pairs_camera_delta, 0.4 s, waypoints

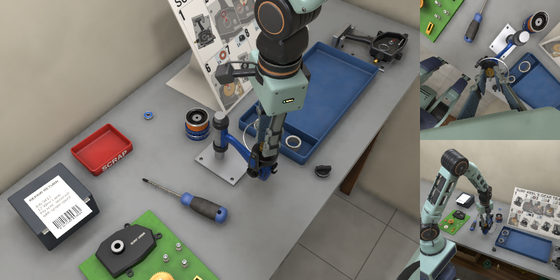R 105 1 759, 1 62 78, -28 -75 60, 22. Base. Camera 746, -2 -62 -78

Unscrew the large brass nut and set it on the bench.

position x=-2 y=-33 z=-41 rotation rx=-0.1 ry=+3.5 rz=+4.0 grip=-22 | base forward=+0 left=+0 turn_left=+0.0
